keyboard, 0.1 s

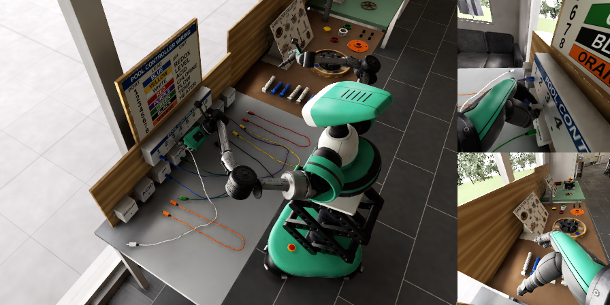R 290 1088 1434, -60 71 37, 52 0 85, 96, tips 15 -12 123, 21 106 124, 4 106 125, -13 107 122, -28 104 102. L -217 1143 938, -62 71 33, 47 1 88, 0, tips 13 -37 123, 16 -59 125, 7 -45 63, -10 -43 56, -22 -41 51. Base. Camera 1353, 0 79 61, 100 0 0

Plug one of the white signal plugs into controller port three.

L> f1
